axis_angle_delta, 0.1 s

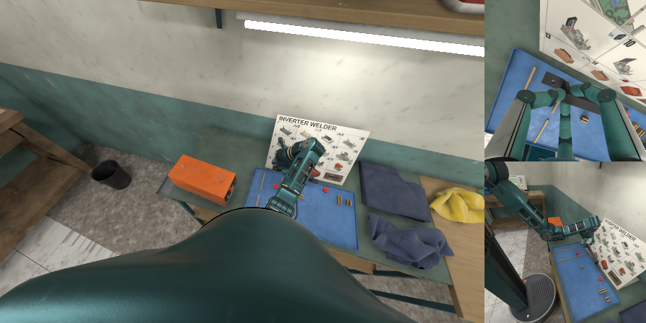R 538 -105 105, 15 -3 -99, -12 -99 1, 13, tips 0 -8 147, 16 9 151, -15 9 151. Base. Camera 98 13 804, 53 10 -84, 19 -98 0

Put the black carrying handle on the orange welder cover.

position: -0.6 2.4 4.1; rotation: -0.10 -0.99 0.00 5.2; gripper: 2.2; thumb: 0.0 1.5 -0.9; index: -4.0 -1.9 -3.5; middle: 3.9 -1.8 -3.4
